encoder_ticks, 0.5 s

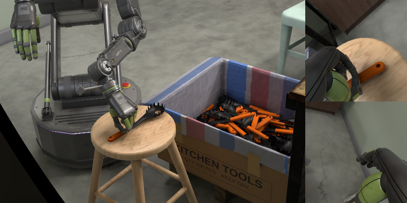R joints 107 26 -102 98 -112 73 -102, 542 -59 770, 0 0 -100, 100 0 0, 96, tips 15 -12 123, 21 106 124, 4 106 125, -13 107 122, -28 104 102. L joints 35 7 -34 62 -12 -74 71, 596 179 455, 3 0 -100, -77 -64 -2, 0, tips 17 -41 105, 19 -51 106, 7 -45 62, -11 -43 55, -22 -42 51. Torso joints 156. Camera 1905 240 1379, -85 3 -53, 8 99 -7
3260,2341,885,3166,773,2879,884,96,15,-12,123,21,106,124,4,106,125,-13,107,122,-28,104,102,2447,2125,1662,2757,1915,1203,2858,0,17,-41,105,19,-51,106,7,-45,62,-11,-43,55,-22,-42,51,156

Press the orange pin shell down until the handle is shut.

3261,2341,886,3166,774,2879,883,96,15,-12,123,21,106,124,4,106,125,-13,107,122,-28,104,102,2446,2122,1662,2747,1919,1195,2852,0,22,-67,86,25,-28,88,6,-45,62,-10,-44,55,-22,-43,50,155
